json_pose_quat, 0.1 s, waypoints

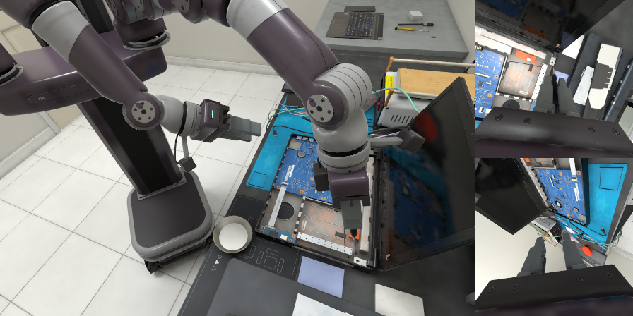R 433 326 935, 14 86 -49, -60 -32 -73, 32. L 677 402 896, 33 11 -94, 80 -56 21, 11. Camera 811 177 1291, -66 19 -73, 38 92 -10
{"right": {"position": [0.433, 0.326, 0.935], "rotation": [0.493, -0.806, 0.311, 0.103], "gripper": 0.032}, "left": {"position": [0.677, 0.402, 0.896], "rotation": [0.031, 0.866, 0.468, 0.172], "gripper": 0.011}}

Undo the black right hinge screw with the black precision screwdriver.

{"right": {"position": [0.432, 0.326, 0.935], "rotation": [0.494, -0.806, 0.310, 0.102]}, "left": {"position": [0.679, 0.402, 0.890], "rotation": [0.015, 0.902, 0.394, 0.175], "gripper": 0.000}}
